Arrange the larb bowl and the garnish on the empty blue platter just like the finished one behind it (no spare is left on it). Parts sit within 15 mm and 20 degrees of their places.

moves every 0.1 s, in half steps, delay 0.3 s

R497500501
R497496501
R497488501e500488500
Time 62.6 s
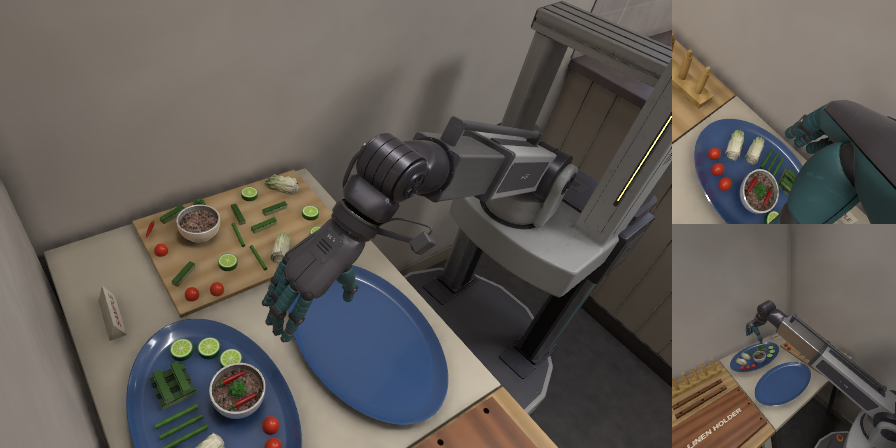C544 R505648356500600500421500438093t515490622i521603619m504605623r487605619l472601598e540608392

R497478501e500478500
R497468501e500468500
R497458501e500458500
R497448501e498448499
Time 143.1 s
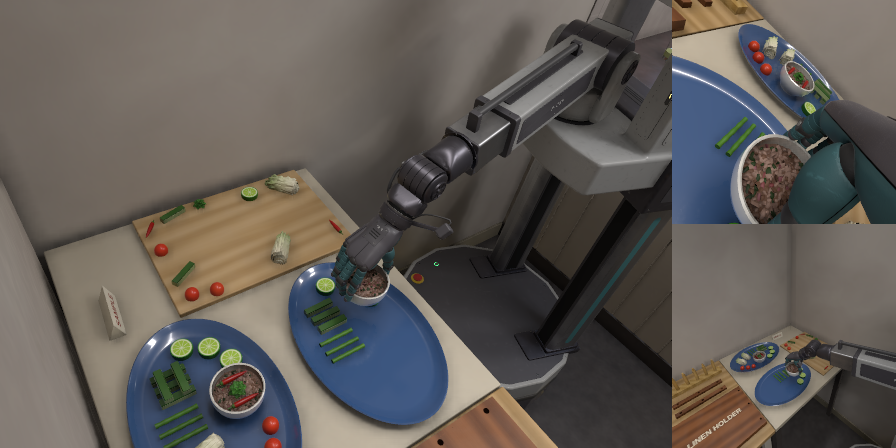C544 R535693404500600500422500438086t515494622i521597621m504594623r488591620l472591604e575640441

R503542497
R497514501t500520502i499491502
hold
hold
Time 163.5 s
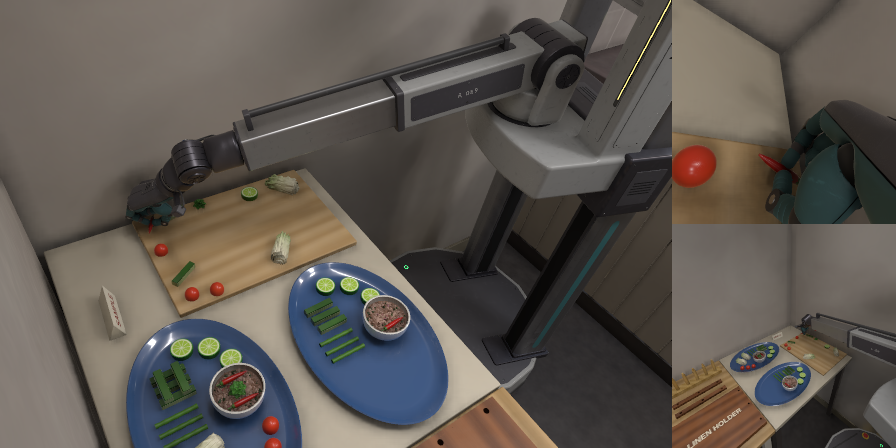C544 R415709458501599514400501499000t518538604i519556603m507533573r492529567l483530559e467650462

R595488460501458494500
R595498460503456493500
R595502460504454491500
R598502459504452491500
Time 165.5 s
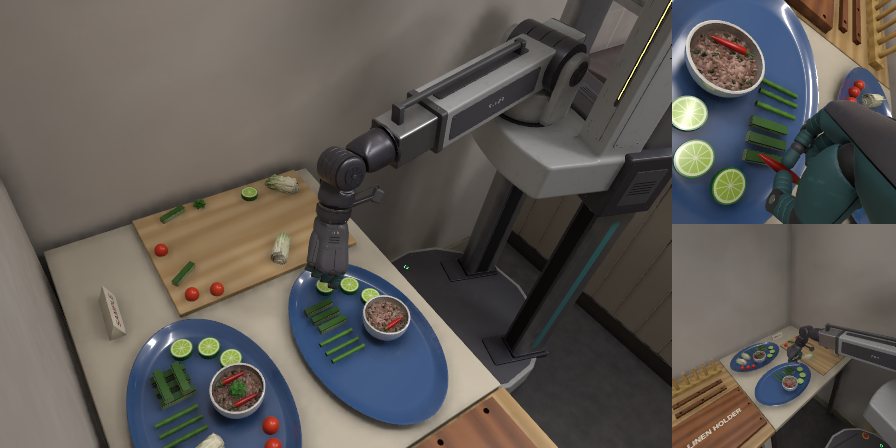C544 R514697415480595526515529405000t518538604i519556603m507533573r492529567l483530559e536637443

R563546475504474500500
R534556486503482499500
R511540494501490498500
hold
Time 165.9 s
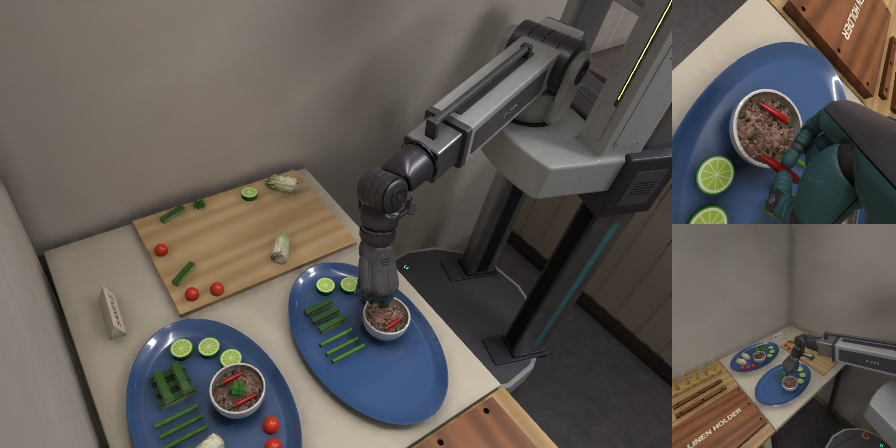C544 R536702406471593522543533416000t518538604i519556603m507533573r492529567l483530559e553641434

R499502502500500500500
hold
hold
hold
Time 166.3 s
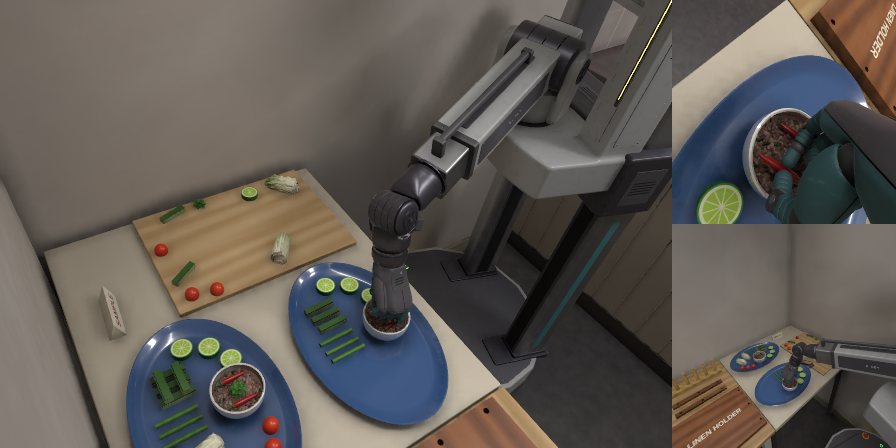C544 R539708405470593521548534419000t518538604i519556603m507533573r492529567l483530559e554645433

hold
R497498501
R496498500
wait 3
R497504503500506500500t500502499i500498499
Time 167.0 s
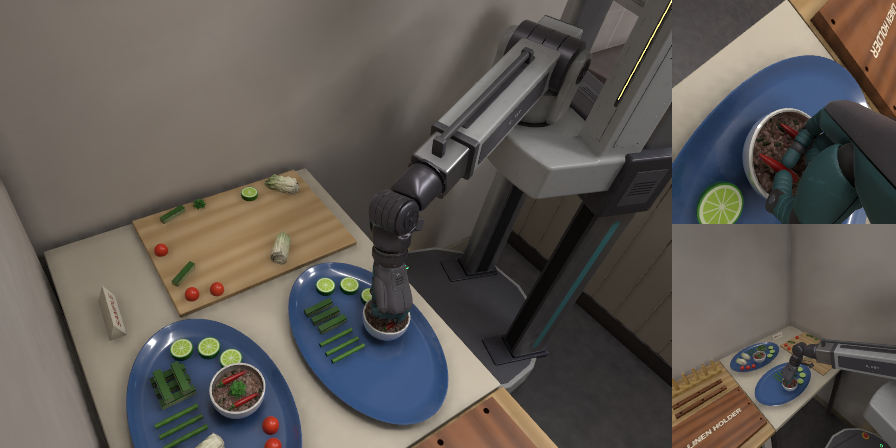C544 R539708405470593521548534419000t518538604i519556603m507533573r492529567l483530559e554645433

R495506502498510499500t500500499i500501500r500500501
R495506502t500499500r500500499
R497504503500502500500t500499500r500500499
R497500501t500498500i500501500r500500499
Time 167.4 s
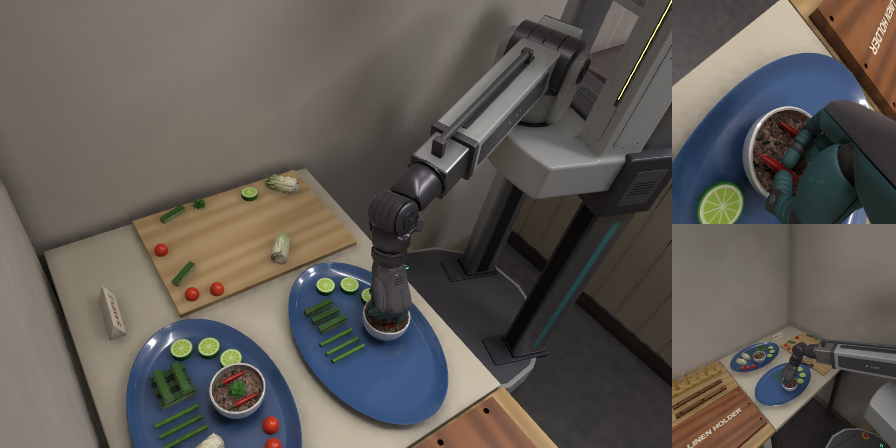C544 R539709405471593522546534418000t518538604i519556603m507533573r492529567l483530559e554645433

hold
Rt500495500i499504501
R497492501t500497500i499505501m500501503r500500503l500500504
R497464501m500502505r499500503l499501508
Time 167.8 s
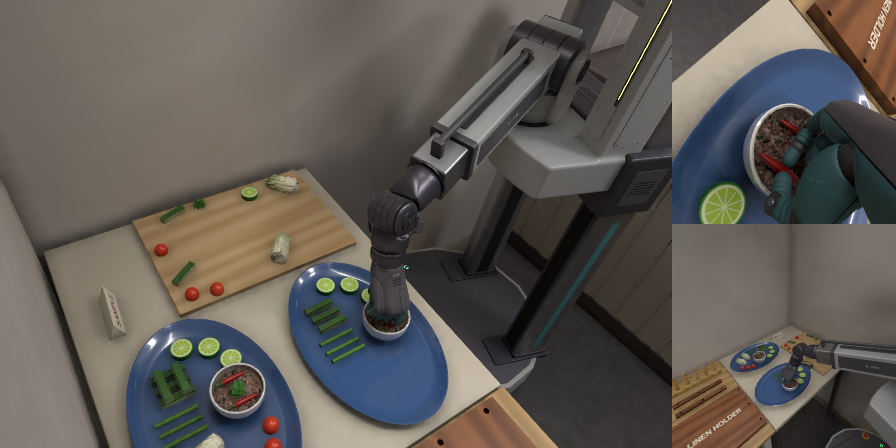C544 R539709405471593523544534417000t518536604i519558603m507533573r492529567l483530559e554646433

R499438502m500502509r499500503
R499454502m500501506r499501503l500501504
R497484501r500501503l501501502
R497498501m500501503r500501503l501501502
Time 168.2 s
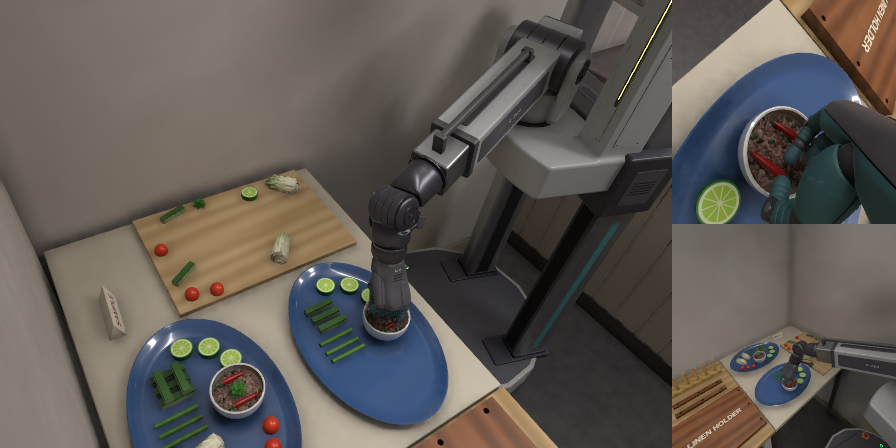C544 R539702405471593522544534417001t518533604i518563604m507535578r492529571l482531565e554640433

Rr500501503l500501502
Rm500501503l500501502
Rt500497504i499504506
Rt500486513i497517514m500500502r500500501
Rt501472517i497531514m499500502l500500501
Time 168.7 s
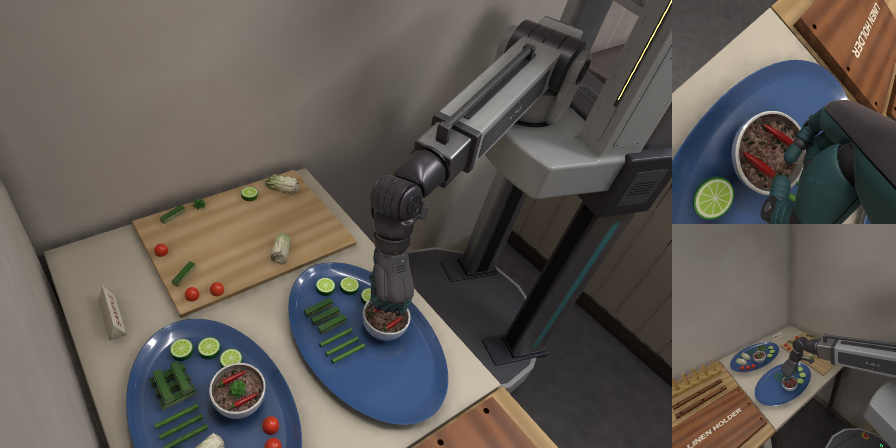C544 R539700405471593522544534417001t518533604i518563604m507536584r492530576l482532568e554638433

Rt499467513i499531507r500501501
Rt499474505i500523500l500500501
Rt499484500r500501501l501500502
Rt498493500
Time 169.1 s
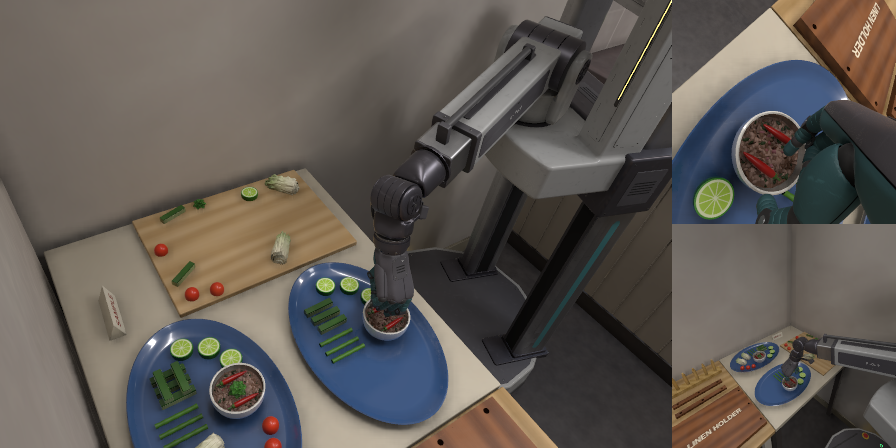C544 R539700405471593523544534417043t518506621i515593620m506536586r492531577l482532569e554638433

hold
R494498504t498503500i500498501
R474486519498506499500t499507500i500495502
R449476537496512500500t500510500i500492502
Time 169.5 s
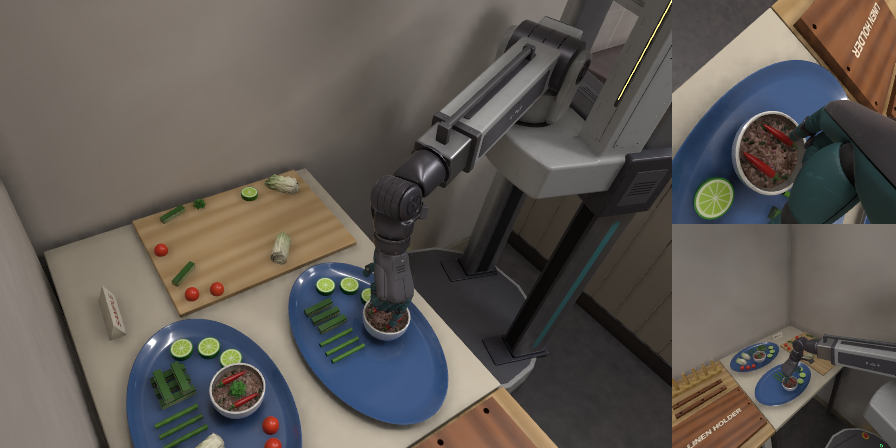C544 R539700405471593522544534417064t516490622i515604618m506536586r492532578l482532570e554638433

R428480552495516502500t500511500i500491503
R418490559492520503500t500511500i500491502
R412496562492522503500t500511500i500493502
R414500563492524503500t500509500i500492501
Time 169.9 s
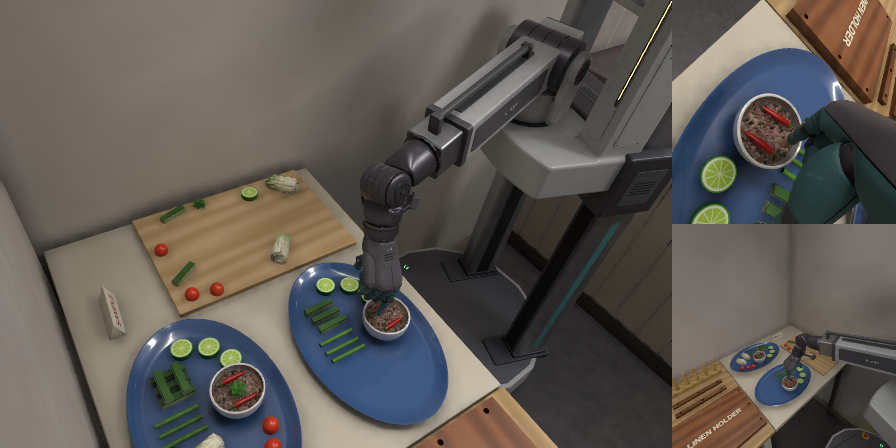C544 R529697412472594522538532413050t515501622i515596621m506536586r492532578l482532570e547636440

R414500563491526505500t500507500i500491501
R412500562493526506500t500505500i500490501
R412500562493528506500t500504500i500491501
R411500564492528508500t500504500i500495500
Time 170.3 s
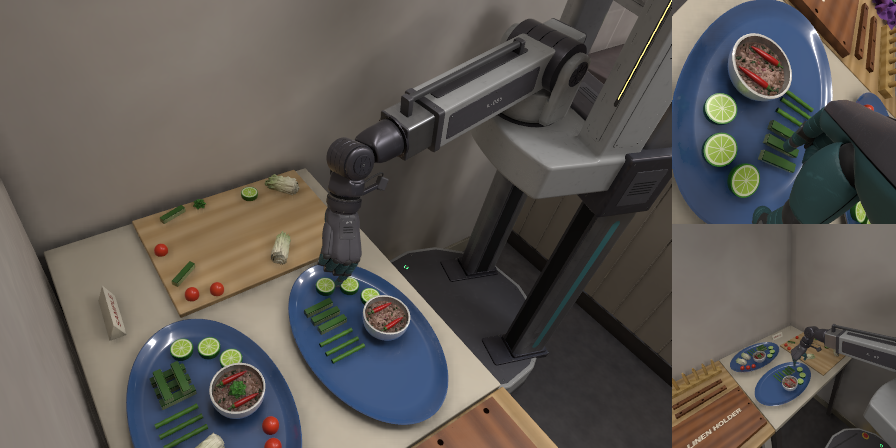C544 R511696425474594520521526406033t515513622i515585623m506536586r492532578l482532570e535636454

R414500563492528508500t500505500i499500500
R414500563492530509500t500499500i499503500
R414500563492530509500t500500499
R415500561493530510500t500501500
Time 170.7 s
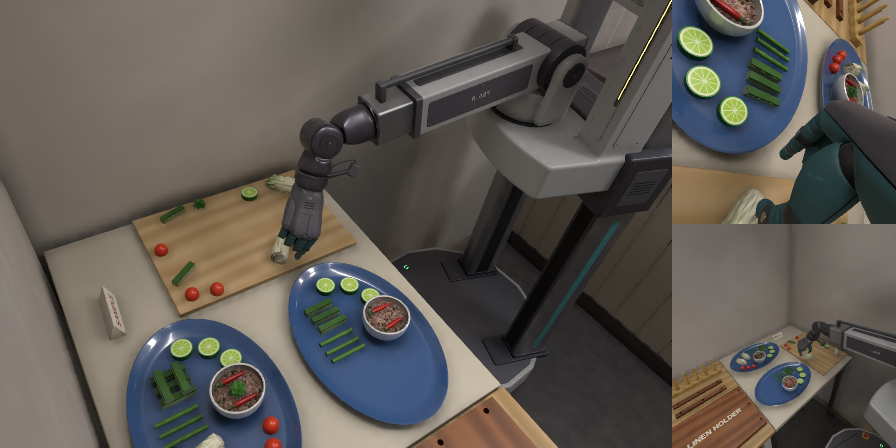C544 R493696439475595520500521402023t515518622i515578623m506536586r492532578l482532570e524637466

R413500561495530511500t500500499i500503500
R412500562495530511500t500505499i500498500m501500498r500499497l500500498
R412500562493528510500t500501500i500502500m500501500r499500500l500500501
R415500561496528509500i500499500l500500501
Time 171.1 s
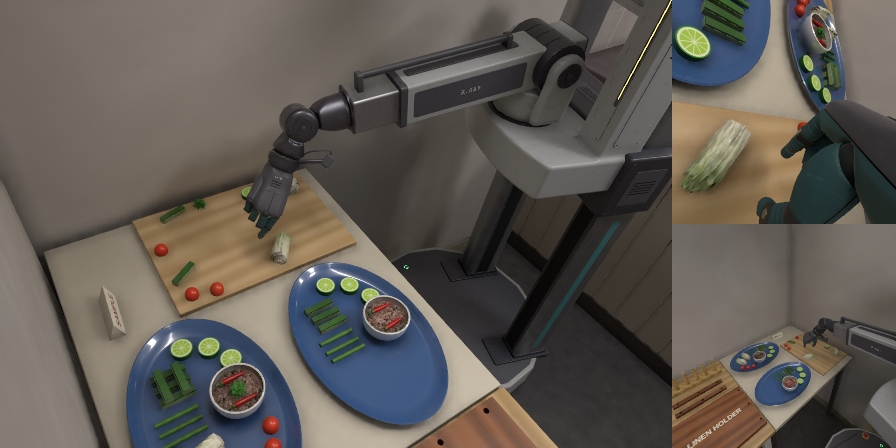C544 R474696452473594521477514404024t515519622i515580623m506536587r492532578l482532570e514639477

R412500562498526510500m500500501r500500501
R413502561498524510500
R414510559496524509500i500499500
R418520559498522510500i500499500
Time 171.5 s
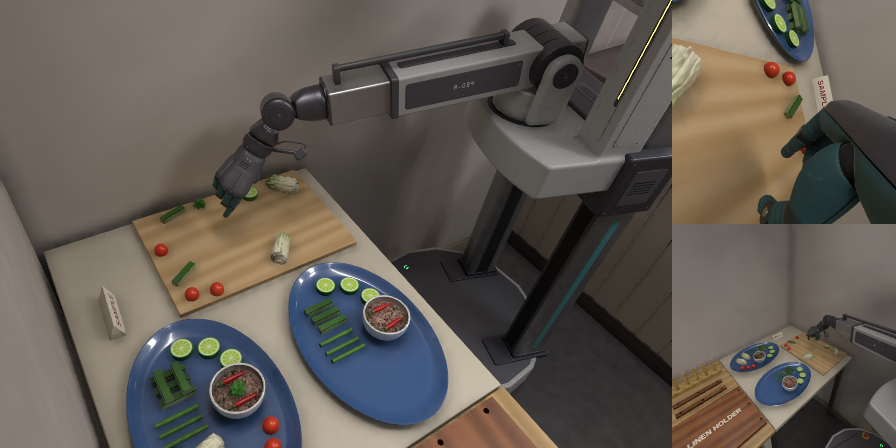C544 R458696464472593523459510409023t515520622i515580623m506537586r491532578l482532570e506641484

R437540545499518508500
R460554528499514506500i500499500
R479538513
hold
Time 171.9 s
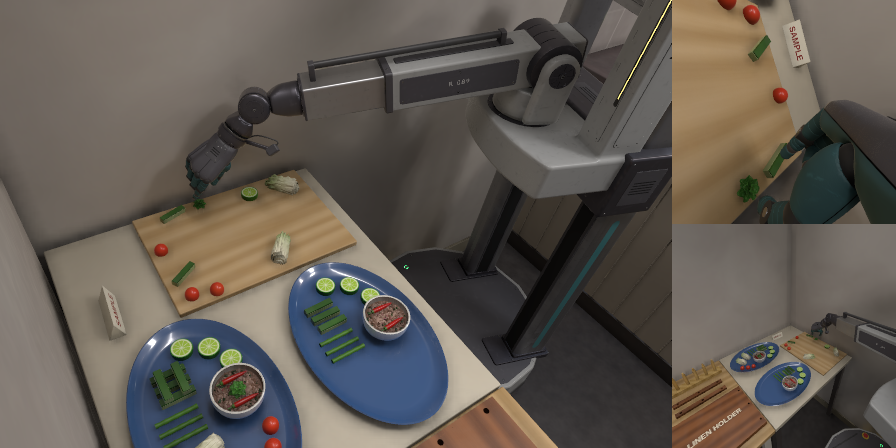C544 R440699477470592525444505417023t515520622i515579623m506536587r492531579l482532570e494644492

Ri500503500
Rt500504499i500499500m500500499r500500498l501500499
R498500499t500501500i500503500m500500501r500500499l500501500
Ri500499500m500500501
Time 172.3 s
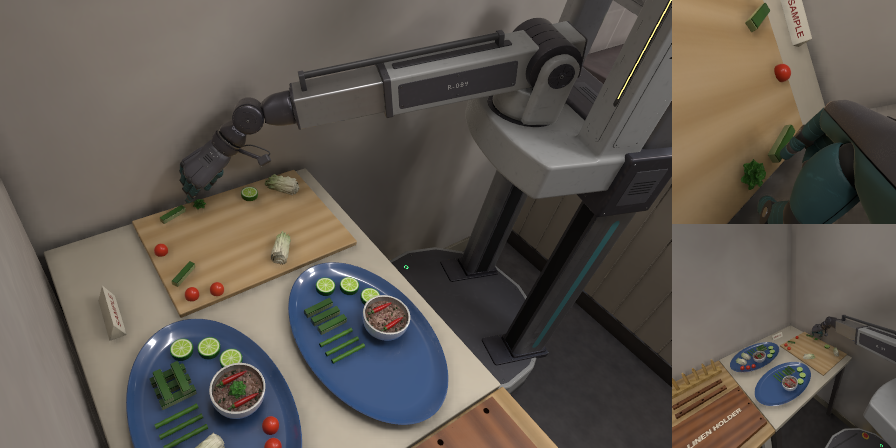C544 R437706480469591527440503420023t515520622i515579623m506536587r492531579l482532570e490651494

hold
Rt500499500i500499500
Rm500500499
hold
Ri500499500
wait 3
Ri499503500
Rt501504500i499500500m500500499r500500499l501500500
Rt500507499i500496500m500498496r500499496l501499497
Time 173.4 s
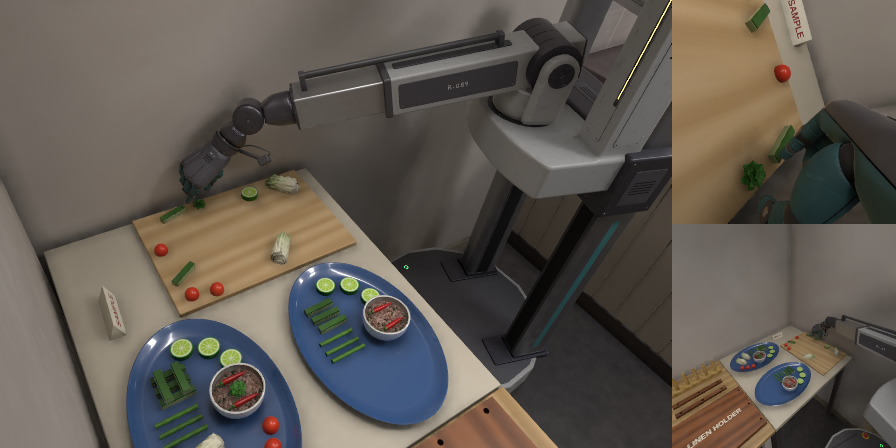C544 R437706480469591527440503420022t515520622i515579623m506536586r492532578l481533570e490651493

Rm500498496l502499496
Rt500504499i501496500m500498496r500499496l502499496
Rt500494501i500506500m500502503r500501503l500501503
Ri500503500
Rt500496501i500498500
Rt500498500i499498500m500500502
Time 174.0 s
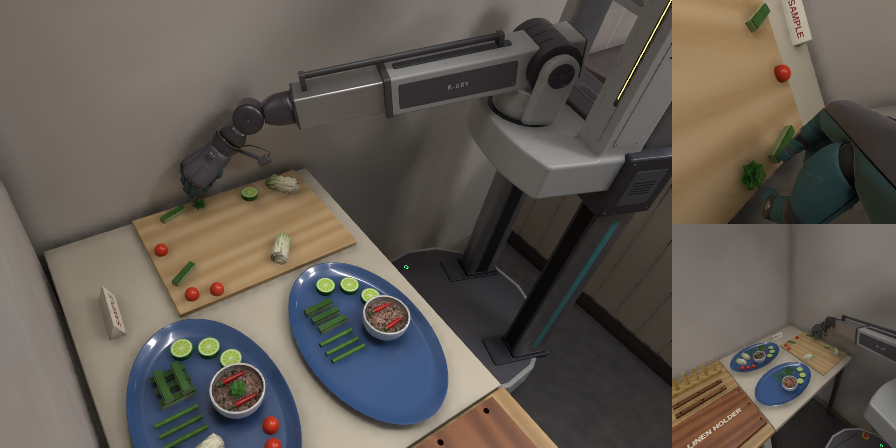C544 R437706480469591527440503420013t515527621i515575623m506534582r492531574l483531566e490651493

Ri499499500l500500501
Ri500499500
hold
hold
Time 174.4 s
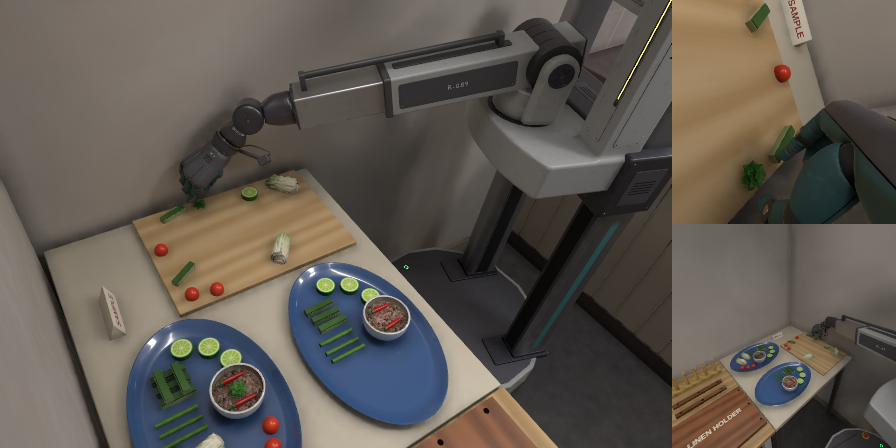C544 R437706480469591527440503420020t515520622i515575623m506536587r492532578l482532570e490651493

hold
R498516499
R498532499
R500534500
R499528502500502500500
R499516502
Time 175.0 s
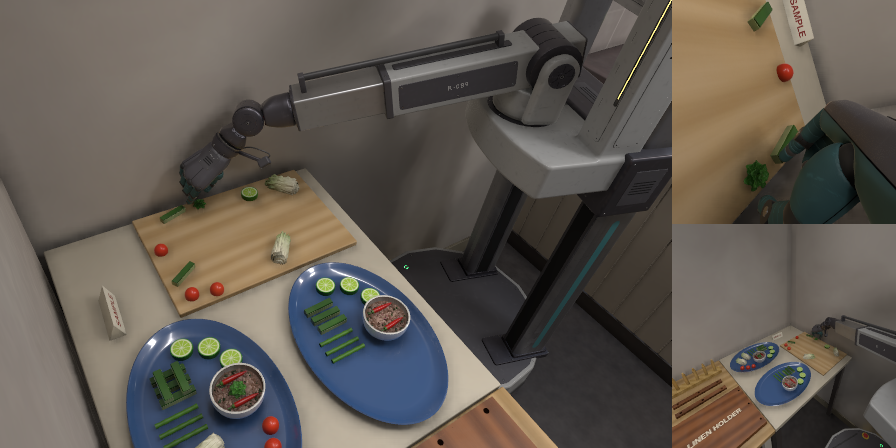C544 R437708479469591527440503420020t515520622i515575623m506536587r492532579l482532570e490652493

hold
R500500500
Ri500501499
hold
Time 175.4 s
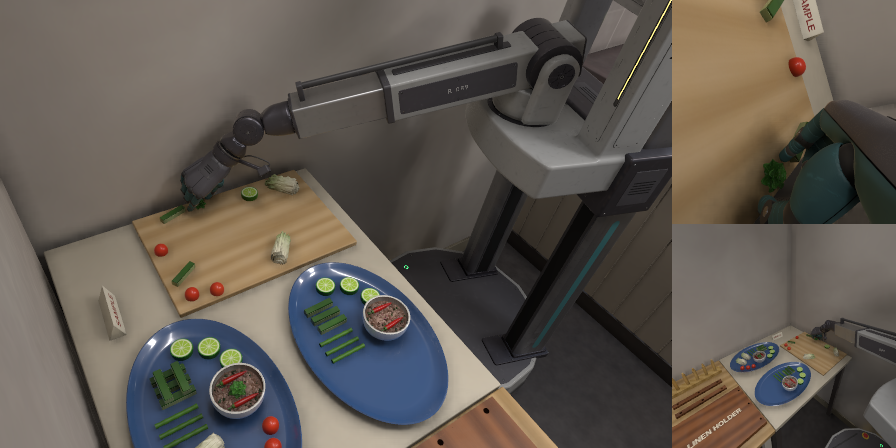C544 R437713480470591527439503421020t515520622i515575623m506536587r492532579l482532570e490657493

Rt500501500i500493499
Rt500505500i500490500
Rt500508500
Rt500510500i501493499
Rt500509500i500497500
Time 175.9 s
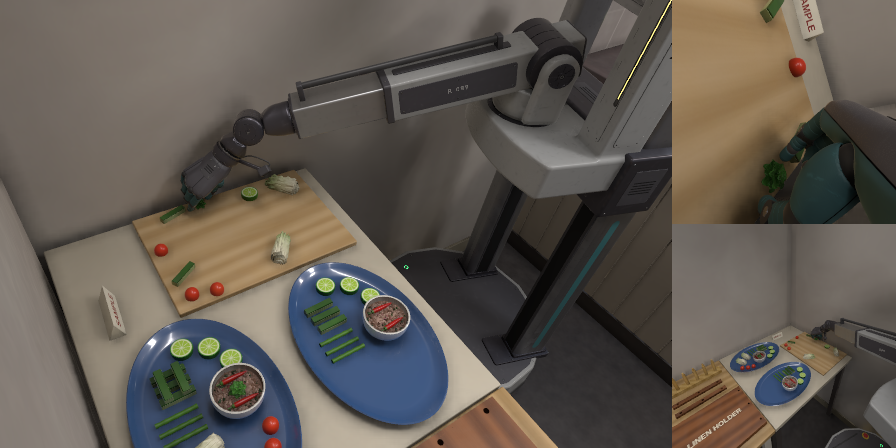C544 R437713480470591527439503421020t515520622i515574622m506536587r492532579l482532570e490657493

Rt500501500m500500499r500499499
Rt501501499i500495500m500499497r500499496l501499497
Rt501503499i501492499m500498496l501499496
R500494500t501505498m500498496r500499496
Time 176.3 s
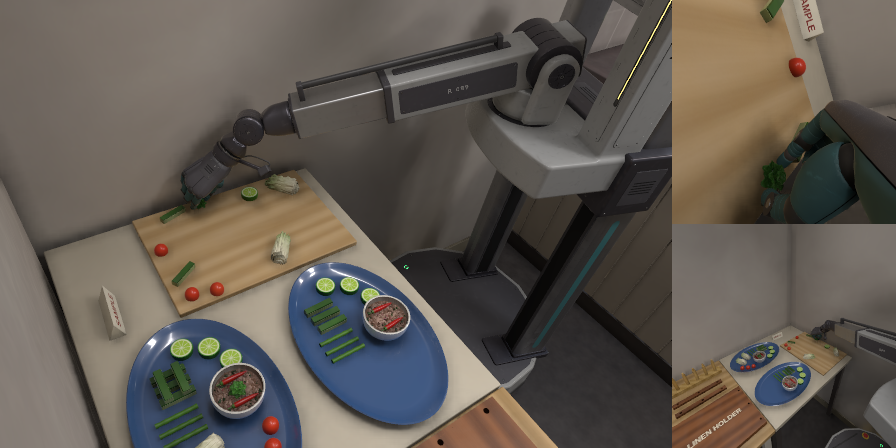C544 R437713480470591527439503421008t515528623i515567623m506536587r492532579l482532570e490657493

R503468497t501507498i501495499m500499496r500499496l501500497
R512442492
R535438474500502500500t501506499m500500497r500499496l501500498
R558448455500504500500
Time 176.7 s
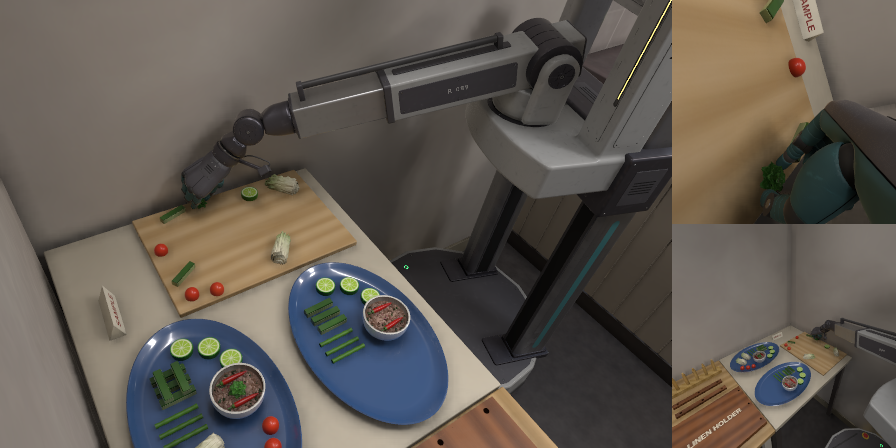C544 R437712479470591527439503421008t515526622i515564622m506534583r492531574l482531566e490655493

R575468443500506500500
R583486438500506500500
R583498438500506500500
R583500438500506500500
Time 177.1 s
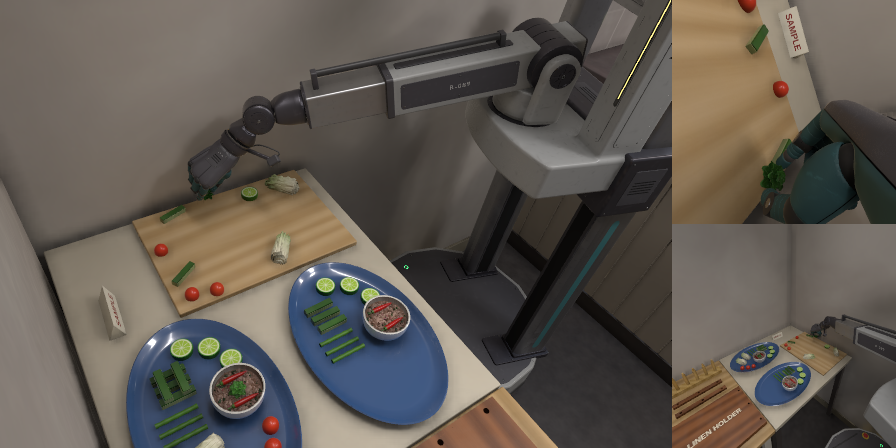C544 R446699472470591528438503422008t515527622i516565623m507534579r492530571l483531564e502645485

R583502438499506497500
R583502438499506497500
R581500437500506500500
R583500438500506500500
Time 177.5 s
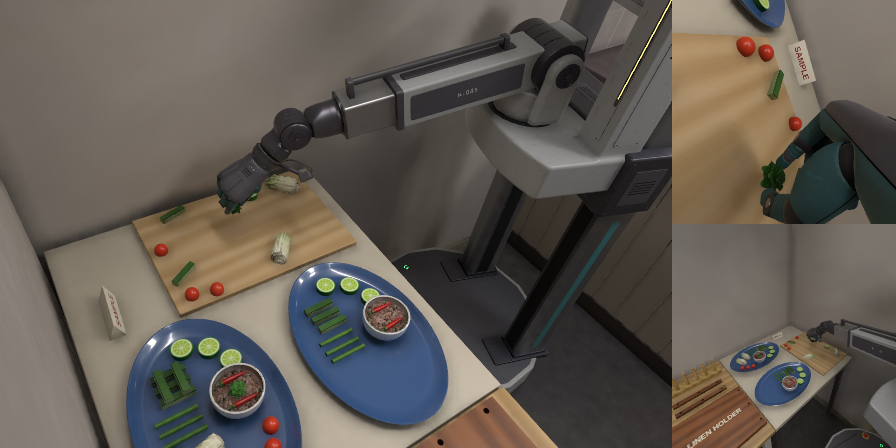C544 R465698458471591529434503425008t515527622i516565623m507534579r492530571l483531564e520644473

R583500438498506499500
R581500437499506497500
R581502437499506497500
R581502437498506499500
